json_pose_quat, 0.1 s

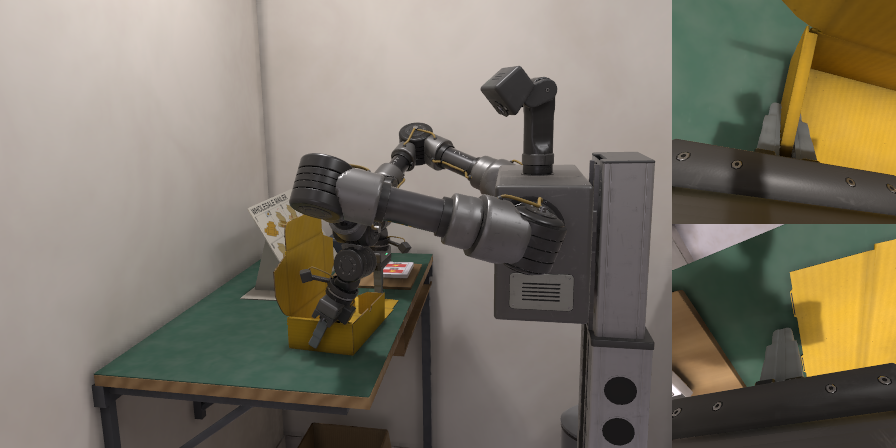R 455 -260 21, 1 0 -100, 7 100 0, 0. L 516 134 26, 47 -4 -88, -9 -100 0, 9. Base. Camera 98 1395 553, 27 -94 -20, -96 -27 -4
{"right": {"position": [0.455, -0.260, 0.021], "rotation": [0.004, 0.036, 0.999, 0.001], "gripper": 0.000}, "left": {"position": [0.516, 0.134, 0.026], "rotation": [0.009, 0.969, -0.043, 0.244], "gripper": 0.009}, "base": [0.000, 0.000, 0.000]}

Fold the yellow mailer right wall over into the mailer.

{"right": {"position": [0.457, -0.260, 0.020]}, "left": {"position": [0.521, 0.134, 0.016], "rotation": [0.009, 0.966, -0.037, 0.256], "gripper": 0.005}}
